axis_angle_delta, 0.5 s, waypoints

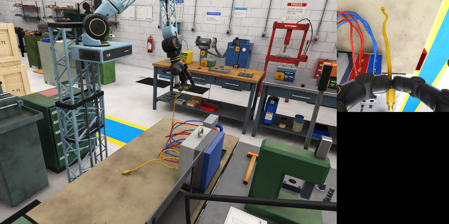R 585 125 331, 35 4 -94, 8 99 7, 0, tips 0 -15 157, 30 95 177, 0 8 160, -30 94 176. Base. Camera 925 -1160 746, -29 87 -40, 94 34 5

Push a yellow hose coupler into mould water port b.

position: -3.6 -11.4 2.5; rotation: -0.46 0.54 -0.70 0.8; thumb: 0.0 0.8 -0.5; index: 0.0 0.0 0.0; middle: 0.0 -1.3 -0.8; ring: 0.0 0.0 0.0
base: 0.0 0.0 0.0
